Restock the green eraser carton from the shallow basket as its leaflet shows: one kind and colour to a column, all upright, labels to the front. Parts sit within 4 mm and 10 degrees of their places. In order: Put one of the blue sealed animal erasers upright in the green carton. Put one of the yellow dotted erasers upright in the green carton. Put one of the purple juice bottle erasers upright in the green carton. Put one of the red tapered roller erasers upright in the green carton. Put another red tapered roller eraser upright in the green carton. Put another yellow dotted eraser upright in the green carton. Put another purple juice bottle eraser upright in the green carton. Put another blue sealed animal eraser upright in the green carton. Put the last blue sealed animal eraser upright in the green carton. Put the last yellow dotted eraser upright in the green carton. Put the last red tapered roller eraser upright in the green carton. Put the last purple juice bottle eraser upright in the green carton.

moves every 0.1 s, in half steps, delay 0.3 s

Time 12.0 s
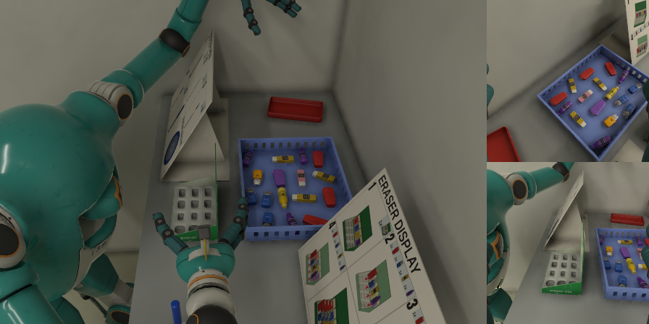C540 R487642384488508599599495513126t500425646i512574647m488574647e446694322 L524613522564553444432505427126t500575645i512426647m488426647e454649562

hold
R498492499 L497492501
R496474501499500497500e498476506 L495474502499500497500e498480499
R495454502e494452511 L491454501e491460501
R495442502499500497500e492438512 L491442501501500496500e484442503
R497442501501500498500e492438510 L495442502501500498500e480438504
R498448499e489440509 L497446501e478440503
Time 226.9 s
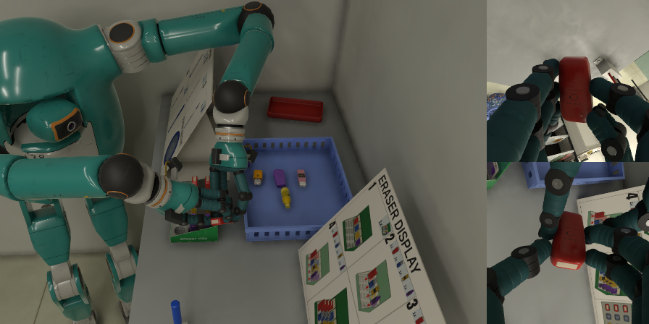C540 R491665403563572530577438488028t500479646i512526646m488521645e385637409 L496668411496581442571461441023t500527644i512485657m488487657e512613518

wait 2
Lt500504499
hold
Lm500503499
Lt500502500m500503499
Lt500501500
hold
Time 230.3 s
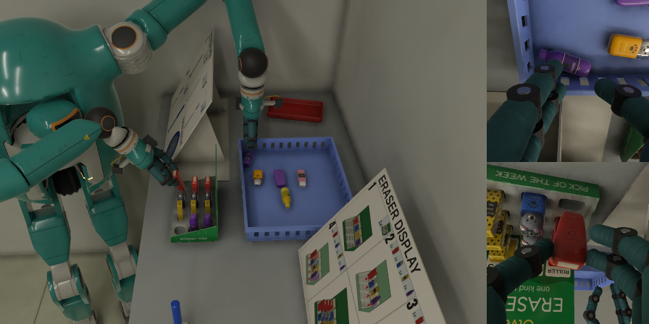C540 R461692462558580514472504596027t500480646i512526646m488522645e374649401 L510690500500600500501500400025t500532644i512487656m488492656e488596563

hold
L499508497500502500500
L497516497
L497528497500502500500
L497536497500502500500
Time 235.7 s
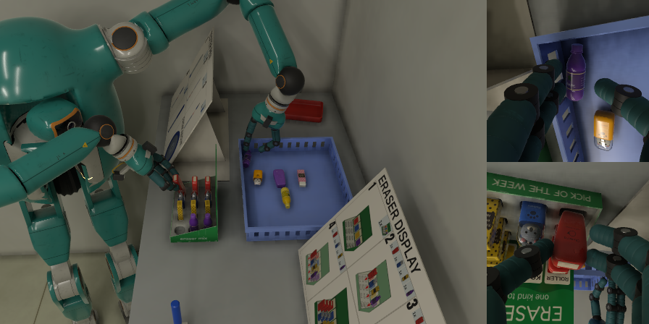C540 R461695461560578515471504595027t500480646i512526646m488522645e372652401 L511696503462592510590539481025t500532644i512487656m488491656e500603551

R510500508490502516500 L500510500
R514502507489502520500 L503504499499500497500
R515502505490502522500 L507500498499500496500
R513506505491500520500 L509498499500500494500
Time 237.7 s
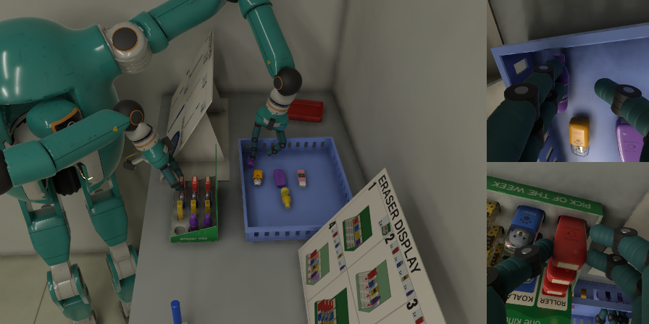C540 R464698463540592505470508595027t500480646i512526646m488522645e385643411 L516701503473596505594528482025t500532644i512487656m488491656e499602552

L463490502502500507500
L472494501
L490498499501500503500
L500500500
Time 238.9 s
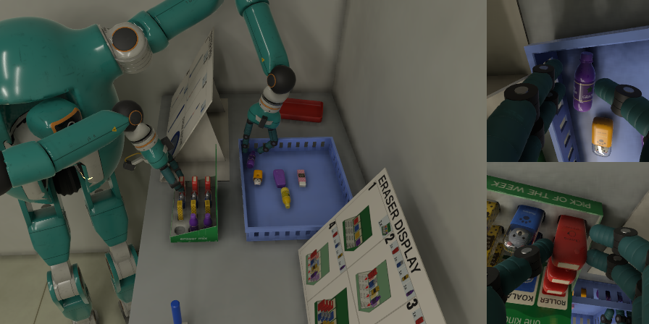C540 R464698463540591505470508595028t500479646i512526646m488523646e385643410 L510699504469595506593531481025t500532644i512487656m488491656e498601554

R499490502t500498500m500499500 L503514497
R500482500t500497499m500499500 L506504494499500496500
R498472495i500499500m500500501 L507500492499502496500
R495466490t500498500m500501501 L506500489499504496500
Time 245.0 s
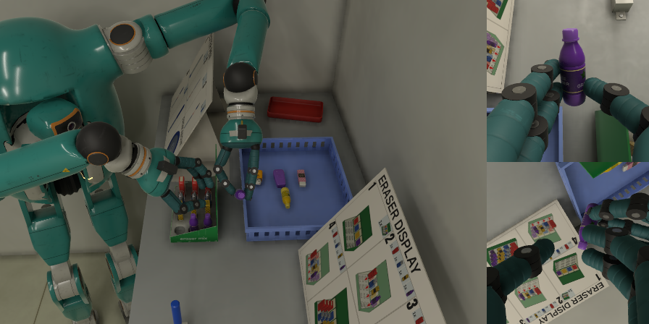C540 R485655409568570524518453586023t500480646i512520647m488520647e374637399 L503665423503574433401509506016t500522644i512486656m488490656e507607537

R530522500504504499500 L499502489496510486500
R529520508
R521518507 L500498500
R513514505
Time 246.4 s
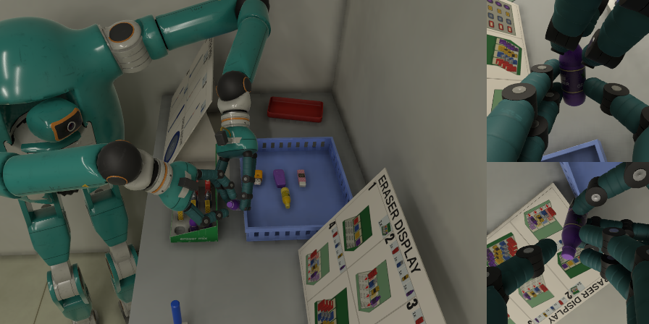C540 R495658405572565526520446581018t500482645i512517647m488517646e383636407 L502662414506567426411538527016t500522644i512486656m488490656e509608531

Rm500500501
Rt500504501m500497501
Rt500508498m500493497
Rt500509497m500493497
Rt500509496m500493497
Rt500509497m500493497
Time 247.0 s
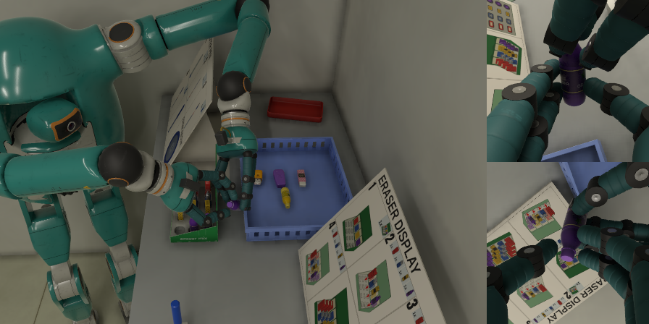C540 R496658405572564526520445581015t500483645i512516646m488516647e383637407 L502662414506567426411538527016t500522644i512486656m488490656e509608531

hold
hold
Rm500492497
hold
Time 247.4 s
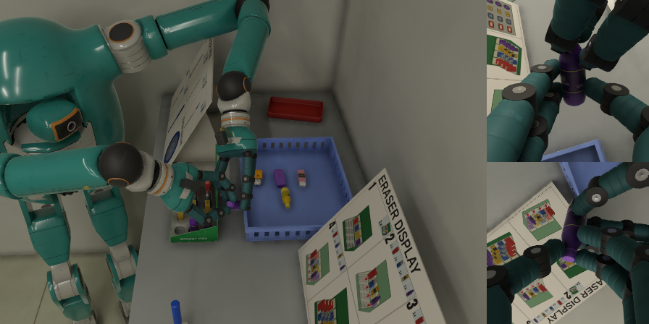C540 R496658405572564526520445581008t500489644i512516646m488513646e383637407 L502662414506567426411538527016t500522644i512486656m488490656e509608531

hold
Lt500508501i500501500m500499500
Lt500507501i500501500m500499500
Lt500506500i500501500m500499500
Lt500506500i500499500m500499500
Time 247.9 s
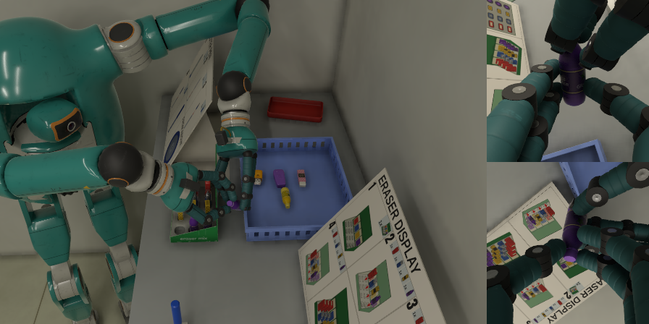C540 R496658405572564526520445581008t500490644i512516646m488514646e383637407 L502662415506567426411538527016t500522644i512486656m488490656e509608531

Lt500506500i500499500
Lt500506500
hold
Lm500496501
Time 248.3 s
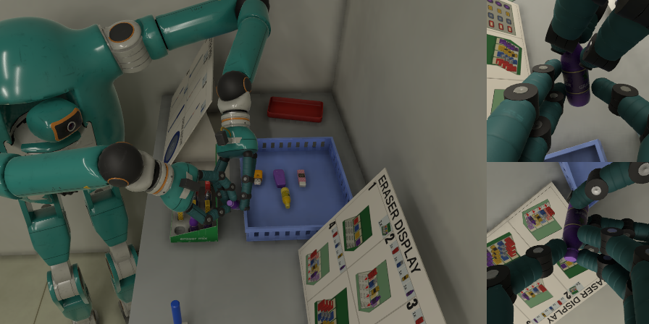C540 R496658405572564526520445581007t500490644i512516646m488514646e383637407 L502662414506567426411538527023t500530644i512487656m488493655e509608531

Lt500501500
Lt500501500
hold
hold
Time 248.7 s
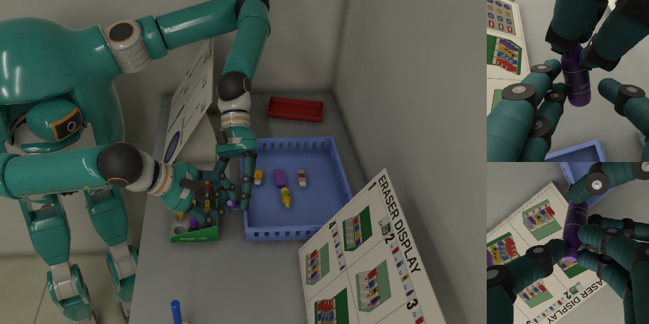C540 R496658405572564526520445581008t500490644i512516647m488514646e383637407 L502662414506567426411538527029t500535644i512486656m488492656e509608531

R498500499 L501496509
R496500501498500499500 L503490522t500501500
R482498502492496497500 L512480540
R467500510487490495500 L519476557t500499500
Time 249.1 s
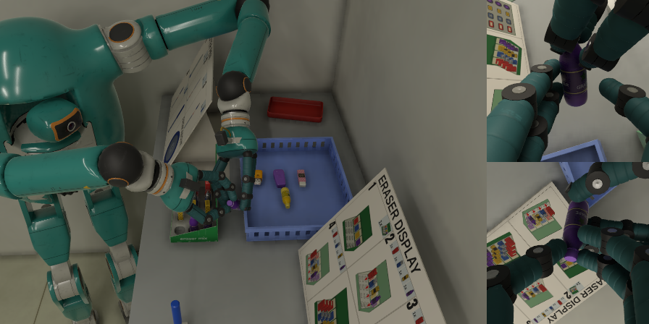C540 R496658405572564526520445581007t500491644i512516647m488514646e383637407 L502662415506567426411538527031t500536644i512486656m488490656e509608531

R448514522473482493500e443526455 L529476569
R435530537460474488500e430532451 L538478574
R427542547451470488500 L544480574
R423546552449466487500 L544482570
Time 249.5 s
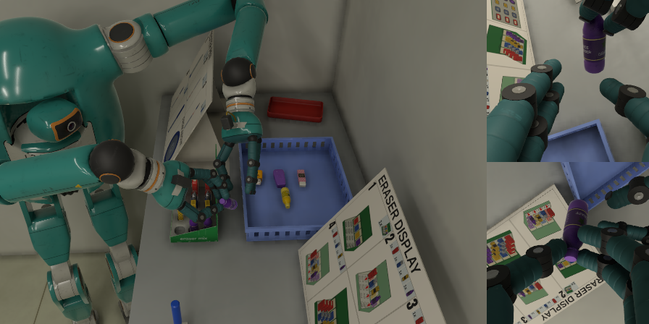C540 R491658407572565524514452586007t500491644i512516647m488514646e379639403 L505658424506567426411538527031t500536644i512486656m488490656e506606539

R424548555449464489500 L533488551
R425550553448466491500 L521490532
R425548553448466493500 L509496516t500499499
R430550550450466491500
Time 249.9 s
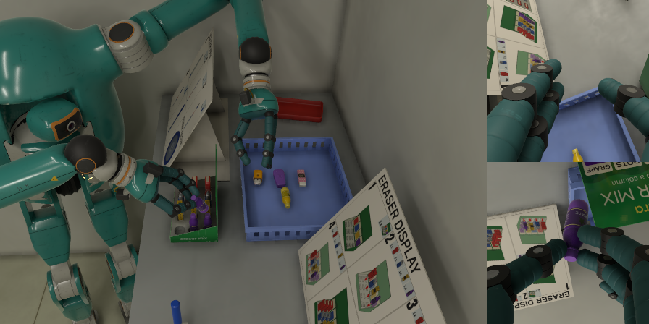C540 R475668417574566516490486599007t500491644i512516647m488514646e363646394 L515654440506567426411538527030t500535644i512486656m488490656e498602554

R450554542457472490500
R470560532468480487500
R492558518483490488500
R508554507494496492500
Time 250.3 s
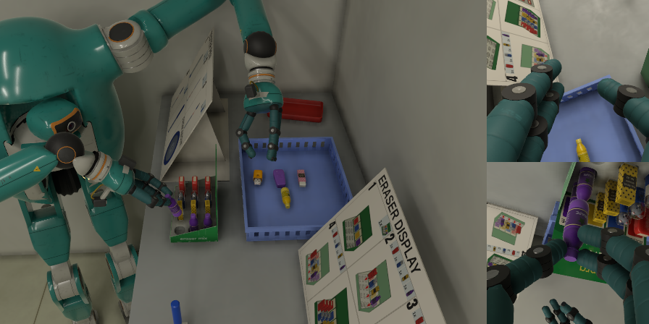C540 R460678428575566509467525591007t500491644i512516647m488514646e351650390 L516653443505567426411537527029t500534644i512486656m488490656e495601558

R512538502499498496500
R508522501
hold
hold
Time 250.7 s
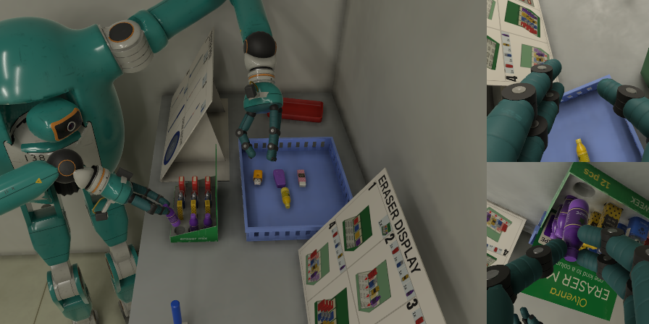C540 R459690431579561507463538585007t500491644i512516647m488514646e348659392 L516653443505567426411537527029t500534643i512486656m488490656e495601557

hold
R501506496502492501500
R503512491502484501500
R503512492502488501500
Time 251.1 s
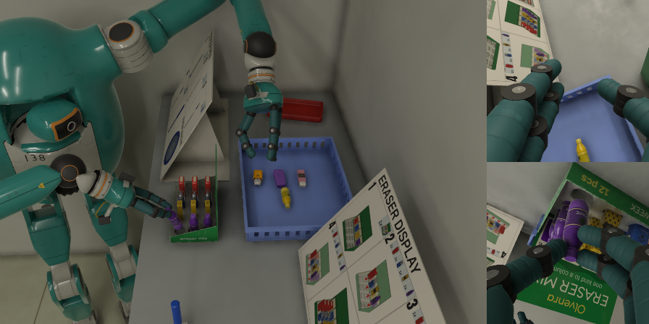C540 R460692431579560507463538585007t500491644i512516647m488514646e348661392 L516653443506567426411537527029t500534643i512486656m488490656e495601557

R499508497
R496506499
R496504499
R498502499499500502500
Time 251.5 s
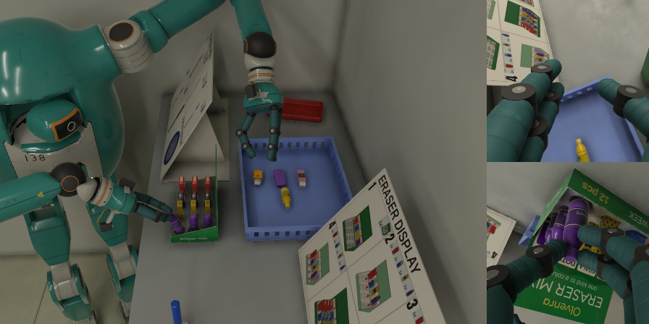C540 R460694430578561514457537582007t500491644i512516647m488514646e347658391 L516653442505567426411537527029t500534643i512486656m488490656e495601557

R502502501499500508500
R510500501499500521500
R516498501499500529500
R521498501497500533500
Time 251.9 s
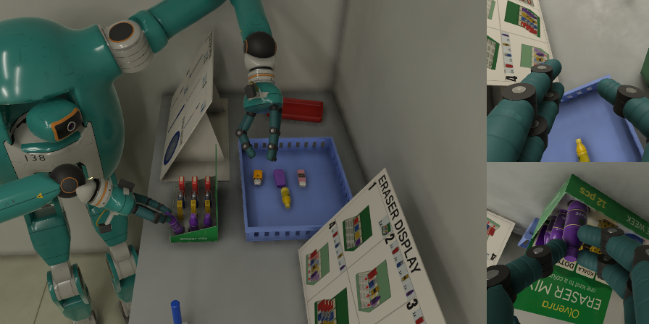C540 R459695430578562514456537582007t500491644i512516647m488514646e346658391 L516653443505567426411537527029t500534643i512486656m488490656e495601557

R523502500498500535500
R523504500499500534500
R519506500499500529500
R510504501498500518500
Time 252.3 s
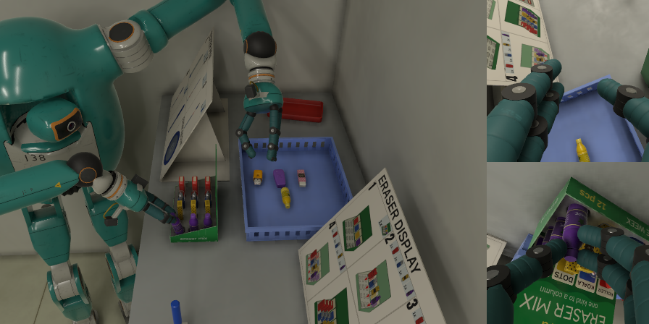C540 R462695430565575513450529582007t500491644i512516647m488514646e357648391 L516653443506567426411538527029t500534643i512486656m488490656e495601557

hold
hold
hold
R499502502501502496500t500504498m500494498
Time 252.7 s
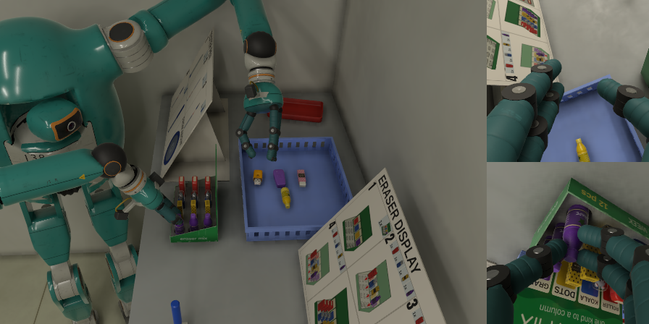C540 R466696430548587513445518582007t500491644i512516647m488514646e368641396 L516653443506567426411537527029t500534643i512486656m488490656e495601557

R501502504502504494500t500501499m500498499
Rt500499500i500501500m500501500
Rt500498500i500503500m500502500
Rt500497500i500504500m500503500
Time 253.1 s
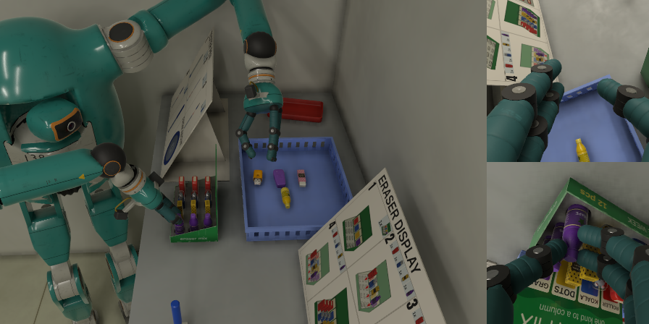C540 R466696431550586513446518582008t500490644i512516647m488514646e368641396 L516653443505567426411537527029t500534643i512486656m488490656e495601557

R500498500t500496500i500505500m500504500
R500490500i500501500
R498482499t500494501m500501500
R498472499t500495501
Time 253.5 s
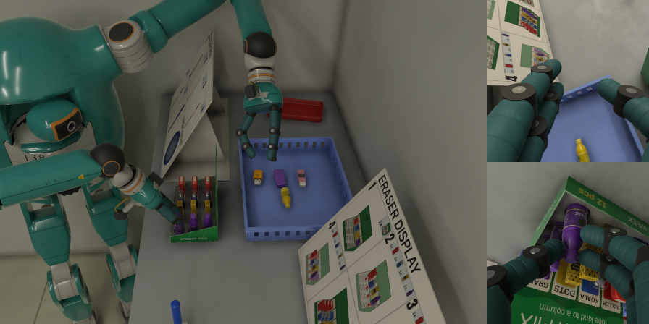C540 R466696431550585513447519583013t500488644i512519647m488517646e368642395 L516653443505567426411537527029t500534643i512486656m488490656e495601557

R496464501t500495501
R487464500m500500501
R482470498
R487482500
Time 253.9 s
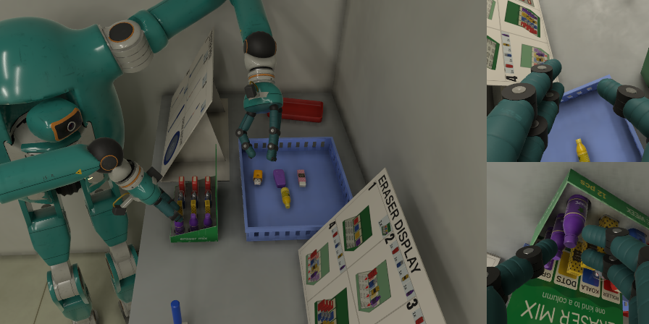C540 R465691431551585513447519583020t500482645i512520647m488519646e367640395 L516653443505567426411537527029t500534643i512486656m488490656e495601557

R496494501
R500500500
hold
R500498500t500495500i500504500m500504499
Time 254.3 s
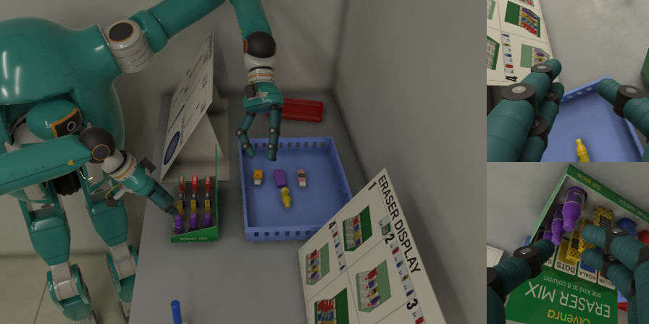C540 R463686431551585513447519583022t500480645i512520646m488519647e365636393 L516653443505567426411538527029t500534643i512486656m488490656e495601557

R498494506501504503500t500487500i500512500m500513499
R495488513500508506500t500480500i500520500m500521500
R493476527501512511500t500475500i500525500m500526500
R491464539502518513500t500480500i500520500m500520500
R489458545501522515500
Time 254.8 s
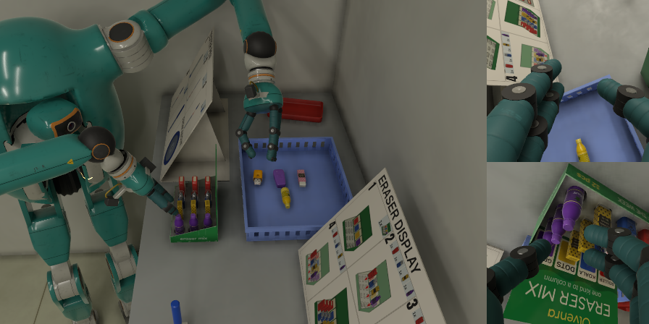C540 R462686431550586513448518583032t500475645i512524647m488523646e365636393 L516653443505567426411537527029t500534643i512486656m488490656e495601557

R488458547501524515500
R489458545499524515500t500499500
R488462540499522515500
R492472531501516511500
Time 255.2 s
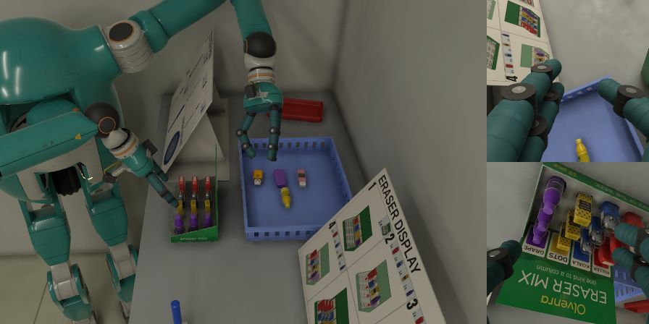C540 R460679438543590508457513589081t500450646i512548647m488548647e371629396 L516653443506567426411537527029t500534643i512486656m488490656e495601557

R495482520500510506500
R497492508
hold
R500500500
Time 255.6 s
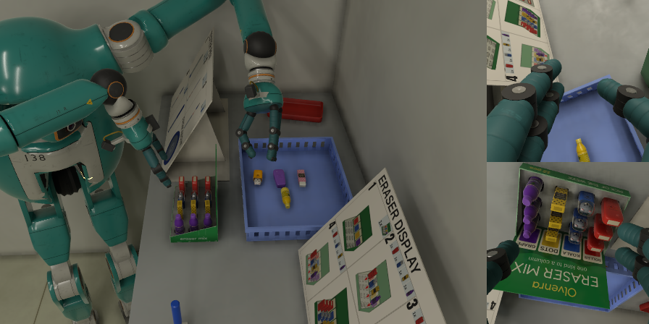C540 R458671447535594502471509595084t500449645i512550647m488550647e378621402 L516653443505567426411537527029t500534643i512486656m488490656e495601557

hold
L502502501
L503510503506496500500
L508520509515490501500
L514538515525482502500
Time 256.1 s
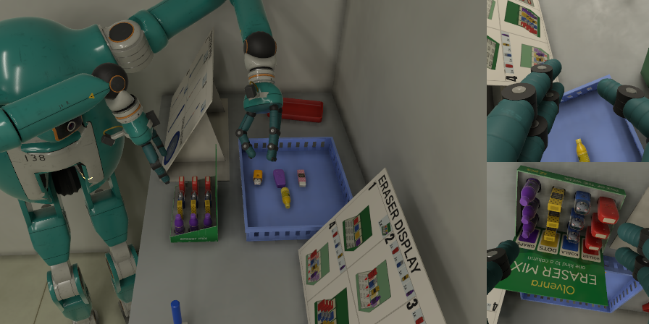C540 R458670448534594501472509596084t500449645i512550647m488550647e379620403 L516653443505567426411537527029t500534643i512486656m488490656e495601557

L520554522534476501500
L525562525538472500500
L526566528540468499500
L524568527540466499500
